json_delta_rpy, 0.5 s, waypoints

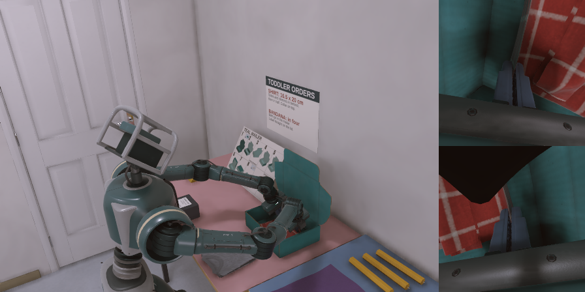R 659 -87 38, 35 32 -88, 93 1 37, 3. L 655 31 35, 37 -1 -93, -93 -3 -37, 2. Base. Camera -164 -1162 1055, 37 83 -41, 90 -44 -8

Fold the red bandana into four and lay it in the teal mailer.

{"right": {"position": {"x": -5.4, "y": -0.7, "z": 10.7}, "rotation": {"roll": 0.1, "pitch": 1.4, "yaw": 0.0}, "grip": 0.00}, "left": {"position": {"x": -5.3, "y": 1.3, "z": 11.0}, "rotation": {"roll": 0.4, "pitch": 1.8, "yaw": 0.5}, "grip": 0.00}, "base": {"forward": 0.0, "left": 0.2, "turn_left": 0.0}}
